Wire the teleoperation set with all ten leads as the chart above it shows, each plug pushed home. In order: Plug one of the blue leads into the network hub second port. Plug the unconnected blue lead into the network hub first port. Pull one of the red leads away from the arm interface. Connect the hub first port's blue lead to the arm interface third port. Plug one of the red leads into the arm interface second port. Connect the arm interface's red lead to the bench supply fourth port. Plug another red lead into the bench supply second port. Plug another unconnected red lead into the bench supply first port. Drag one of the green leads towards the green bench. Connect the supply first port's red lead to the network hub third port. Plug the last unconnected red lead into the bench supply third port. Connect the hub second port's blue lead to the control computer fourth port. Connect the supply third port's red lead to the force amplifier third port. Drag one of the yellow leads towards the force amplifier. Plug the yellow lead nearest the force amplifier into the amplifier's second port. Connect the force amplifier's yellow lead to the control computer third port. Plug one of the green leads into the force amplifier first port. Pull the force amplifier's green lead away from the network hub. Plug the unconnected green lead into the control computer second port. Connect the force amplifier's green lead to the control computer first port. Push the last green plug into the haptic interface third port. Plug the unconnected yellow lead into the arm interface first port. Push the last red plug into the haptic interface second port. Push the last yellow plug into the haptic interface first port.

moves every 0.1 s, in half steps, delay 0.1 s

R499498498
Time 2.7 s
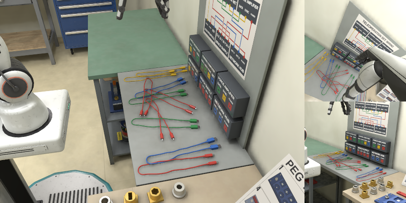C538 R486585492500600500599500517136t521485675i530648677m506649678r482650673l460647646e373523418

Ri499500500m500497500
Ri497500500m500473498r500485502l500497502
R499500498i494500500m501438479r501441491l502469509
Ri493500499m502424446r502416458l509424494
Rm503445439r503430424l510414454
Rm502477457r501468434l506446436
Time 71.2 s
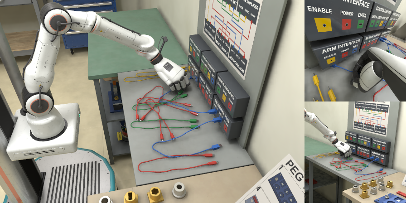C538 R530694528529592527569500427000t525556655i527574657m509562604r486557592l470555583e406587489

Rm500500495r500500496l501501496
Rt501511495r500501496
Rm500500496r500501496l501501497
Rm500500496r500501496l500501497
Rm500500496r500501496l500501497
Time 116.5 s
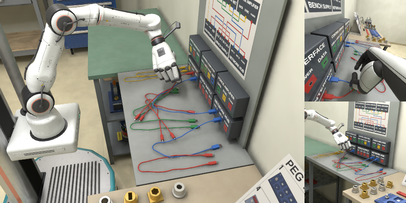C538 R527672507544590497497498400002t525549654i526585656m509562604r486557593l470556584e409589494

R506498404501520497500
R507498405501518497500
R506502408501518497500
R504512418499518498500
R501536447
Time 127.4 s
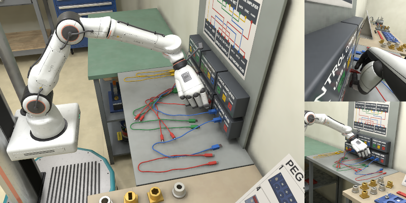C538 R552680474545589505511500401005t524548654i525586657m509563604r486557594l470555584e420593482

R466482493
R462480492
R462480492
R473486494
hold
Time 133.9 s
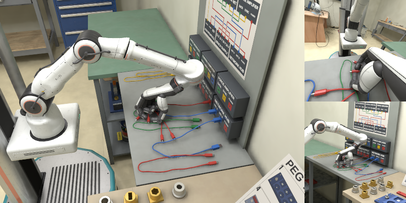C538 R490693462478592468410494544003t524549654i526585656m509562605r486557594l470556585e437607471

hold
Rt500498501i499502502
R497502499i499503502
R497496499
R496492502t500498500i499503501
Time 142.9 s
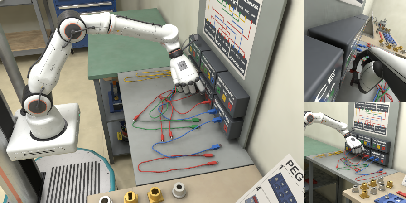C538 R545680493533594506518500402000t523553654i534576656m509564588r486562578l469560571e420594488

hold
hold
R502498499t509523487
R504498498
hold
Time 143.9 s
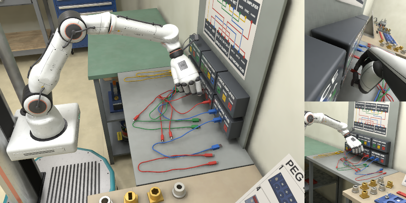C538 R546680494533594506518500402000t521553654i526578656m509564589r486561579l469560572e420594488

R488496497
R473498492
R459498491t507520490i504482489r499501499
R459496491t507515492i503486491m500501499l500500499
R469498494t506516492i503485491
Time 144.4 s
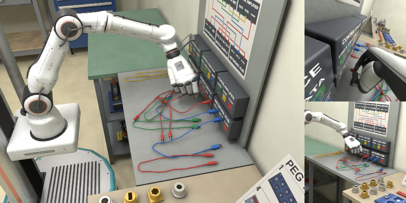C538 R541680492533594506518500402000t524553654i526577656m509564589r486561579l469560572e415591487

R483500496t506519490i504483489l501500500
hold
Rt505516492i503486492
Rt504512494i502490494r500500499
R497500499t504510495i502491495
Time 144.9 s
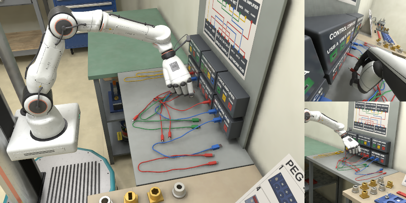C538 R537680492533594506518500402000t525553654i526577656m509565588r485562578l468560571e413589486

R488514498501494497500m500500501r500499500
R478528499501488493500
R471534497503486492500t504512494i502490494m500499501
R471536499503486492500t504515493i502487492
R482534499t504517492i502485491l500500501
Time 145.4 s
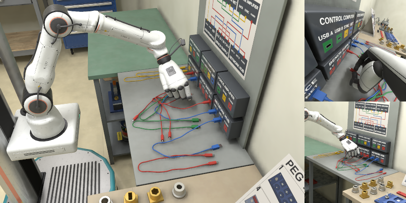C538 R533685492536593510525500403000t526552654i527578656m509565589r485561579l469560571e408587484

R491530499t505519490i504483490
R497522499t505522488i504481488
R497514499500498500500t504518491i503485491m500501499r500501500l501500500
R499504498t504514493i502489493m500501498r500502498l501501499
R499500498500500500500t504511495i502491495r500501499
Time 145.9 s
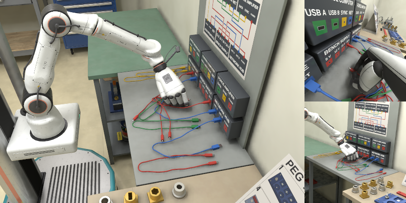C538 R531693492537592512529500404000t526553654i526577656m509564589r485561579l468560572e408587484

Rm500499500l501500500
Rr500499501
Rt502508496i501493496m500500501
Rt501503499i500498499m500501500r500500499l500501500
Rt500499500i500501500m500501499r500501499
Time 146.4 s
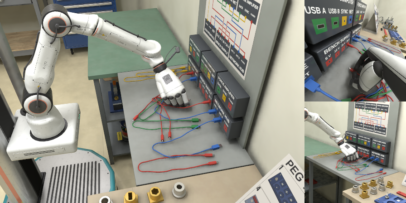C538 R531693492537592512529500404000t526552655i526578656m509564588r486561579l469560571e408587484

Rt500499500i500501500
R497498499t500498500i500502500
Rt500497500
Rt500495500i499505500m500500501r500500501l500499501
Rt500497500i499504500
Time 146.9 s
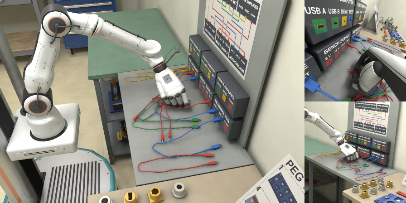C538 R531693492537592512529500404001t526550655i526580656m509565587r486562578l468561571e408587484

Rt500499500
Rt500501500i500501500m500498506r500497504l502498503
Rt499501500i500501500m500499508r500499505l502496507
Rm500499508r500498507l501498505
Rm500500509r500499504l501498507
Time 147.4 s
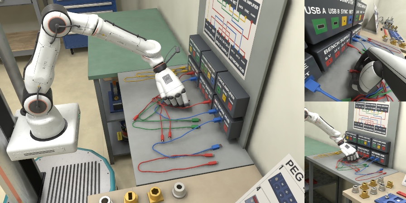C538 R531693492537592512529500404005t525548655i525584656m509563593r486560582l469558575e408587484

R499500498m499501505r500496506l501499506
Rm500500503r500498506l501499506
R499500498m500500503r500498505l500500503
R498502501m500500503r500500503
Rr500500502l501500500
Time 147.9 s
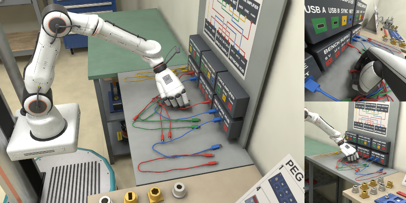C538 R531694492537592512529500404005t525548655i525585657m509563601r486557592l469556584e408587484

R499502498m500499502l501500500
R499502498m500499502
hold
Rm500500501
hold
Rt499502500i500498500
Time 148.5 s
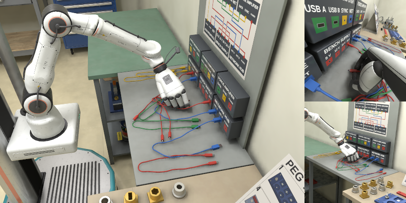C538 R531694492537592512529500404004t525548654i525585656m509562605r486557594l470556584e408587484

R500502496t499504500i500495500
R502504495
Rt500503500i501495500
Rt500501500i500498499
Rt501506497i501493496m500500497r500501497l500500497
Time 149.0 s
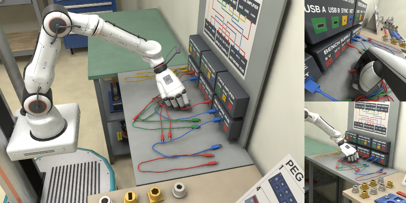C538 R532694492537592512529501404000t524551654i526581657m509562605r486557594l470556584e408587484

Rt502512495i502489494m500500495r500500496l501500496
Rt501513495i502488494r500500496
Rt501512495m500500495r500500496l501501496
Rm500500496r500500496
Rm500500496r500500496l501501497
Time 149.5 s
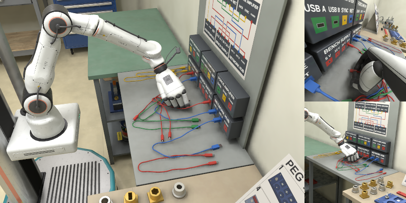C538 R532694492537592512529501404000t525552653i526580655m509562598r486557588l470556579e408587484

Rm500500496r499501496l500501497
R498494496t502519491i503482490m500500496r499501496l500501497
R498480496t503522489i505479488m500500496r499501496l500501497
R497466497500502500500t503521489i502480489m500501496r500501497l500501497
R493460499500506500500t503517492i498485492m500501496r500501497l500501497
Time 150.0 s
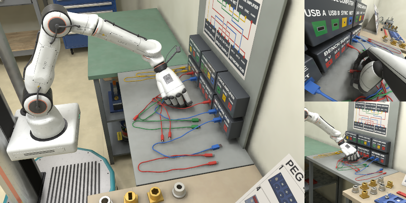C538 R532691491537592512529500404000t523553654i528579655m509562592r486558582l469558574e408587484

R486452497500514500500t503513494i502489495m500501496r500501497l500501497
R481440497500524500500t503512495i502490495m500501497r500502498l500501498
R500450500500524500500m500501499
R530482504t503515493i502487493r499503500l500500501
R537506506499504503500t503517491i503485491m500500501r499502500
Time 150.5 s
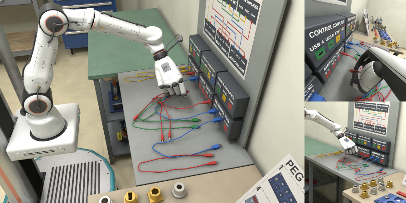C538 R531679491539592506514501401000t524552654i526579656m509564587r486560579l469560571e406586484

Rt504520490i504483490
R502498499t504522488i504481488m500500501
Rt504521489i504482489
Rt503516492i503485492m500501499r500501498l501501499
R504500500501504497500t503512494i502489495m500501498
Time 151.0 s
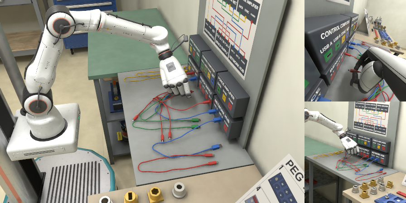C538 R535680492538593505513500401000t524553654i526579655m509564588r485561579l468559572e411588486

R513502501502512495500t503511495i502491496m500500499
R519504503503518492500m500499501r499500500
R520502502503520492500t502512494i502489494r500500501l500499501
R523500503502514495500t502515493i502487493
R528498503t503517491i503484491l501499501
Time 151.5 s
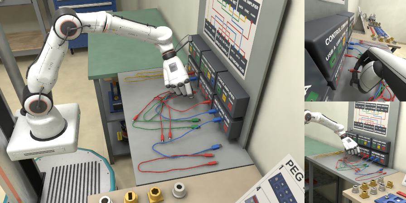C538 R540681492543590502499502400000t525552654i526579656m509564588r486562579l468560571e416592488

R523498503t503519490i504482490
R514498503t504522488i504480488
R507498501t503521489i503481489
Rt503518491i503484491
Rt503514494i503487494m500501499r499500498l500501499
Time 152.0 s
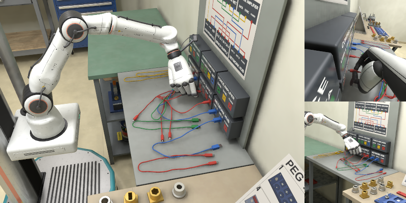C538 R544681494543590501499502400000t524553654i527579656m509564588r486562579l469559572e420595490

Rt503510495i502490495
Rr500500499
Rt502511495m500499501r500500501l501500501
R502498499
R506500499
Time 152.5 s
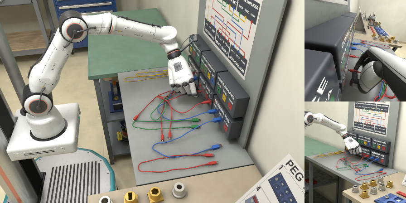C538 R545681494543590501499502400000t525552654i526579656m509564588r486562579l468560571e420595490

R509500501
R506498499
R506498499t502513494i502488494l501499500
R504498500500500500500t503515493i503486493
Rt504517492i503484491
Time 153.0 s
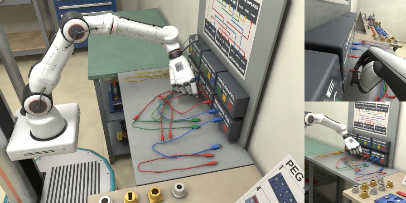C538 R546681494543590501498502400000t524553654i526580656m509564588r486562579l469560572e422596490

Rt505520490i504482489
Rt505522488i505479487
R499500498t505523488i505478487
R492500497
R481498495
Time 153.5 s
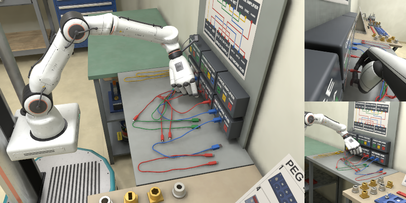C538 R546681494543590501498502400000t524553654i526579656m509564588r486562579l469559572e421596490

R464496492t504519490i504482490r500500499
R459496491t503515493i503486493m500501498r500501498l500501499
R465498493t503513494i502488494
R476500495t503515493i503486492m500500499r500500499
Rt503518491i503483490m500499501r500499501l501500501
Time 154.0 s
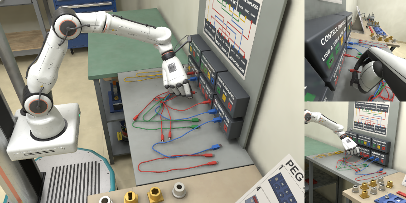C538 R537681492544590501499502400000t525553654i526580656m509565587r486562578l468560571e415591488

Rt503517492i503484491
Rt502513494i501488493r499501499l501500500
Rt502510496i500490495m500501500r499501499
Rl501500500
R505496502501496497500m500500501r500500501
